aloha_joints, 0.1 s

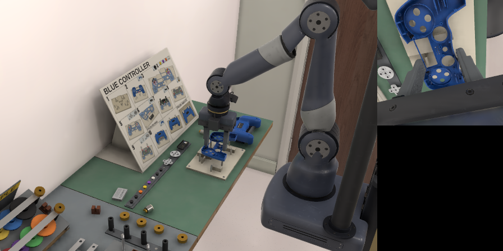R joints -9 15 113 0 53 93, 366 46 72, -1 0 -100, -100 -10 1, 51. Torso joints 459. Base. Camera -60 1180 858, 36 -78 -51, -90 -44 4
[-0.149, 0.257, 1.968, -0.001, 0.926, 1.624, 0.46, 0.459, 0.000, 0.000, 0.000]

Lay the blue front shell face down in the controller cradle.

[-0.132, 0.267, 1.981, -0.001, 0.903, 1.694, 0.39, 0.459, 0.000, 0.000, 0.000]
